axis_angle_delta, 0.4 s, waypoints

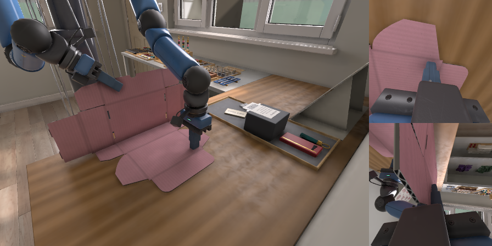R 405 -21 956, 16 72 -67, -97 -2 -25, 7. L 614 129 775, 0 0 -100, 100 0 0, 0. Base. Camera 963 -205 1158, -66 54 -53, 64 77 0

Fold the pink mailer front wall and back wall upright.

right position: -3.1 0.0 -0.7; rotation: 0.02 -1.00 0.03 7.0; gripper: 0.0
left position: 0.0 0.5 2.7; rotation: -0.38 0.03 0.92 0.1; gripper: 0.0
base: 0.0 0.0 0.0
